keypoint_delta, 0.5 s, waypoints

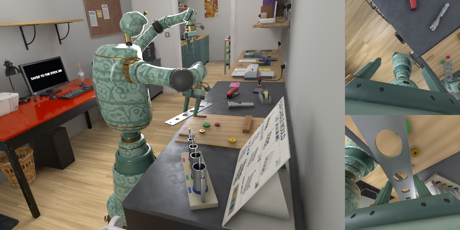R 53 446 1096, -27 93 -26, 71 1 -70, 56. L 109 201 1543, 0 100 0, 24 0 -97, 110. Base. Camera 569, -3 38 92, 100 8 0

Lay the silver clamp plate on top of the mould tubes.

R497483387515500553435498531 L500500500500500500500500500
